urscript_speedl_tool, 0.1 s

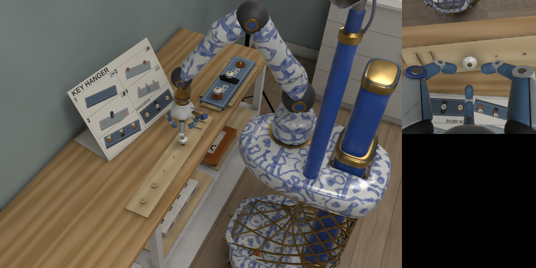R -58 1182 1177, -1 100 1, -87 0 -49, 50, tips 0 -33 134, 28 16 134, -29 17 134. Base. Camera 1265, 1 71 70, 100 -1 0

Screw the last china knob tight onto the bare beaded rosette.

speedl(in_tool([0.001, 0.003, 0.025, -0.01, -0.03, -0.13]), a=5)
rq_move(167)
set_thumb([0.000, 0.000, 0.000])
set_index([0.000, 0.000, 0.000])
set_middle([0.000, 0.000, 0.000])
set_base([0.000, 0.000, 0.00])
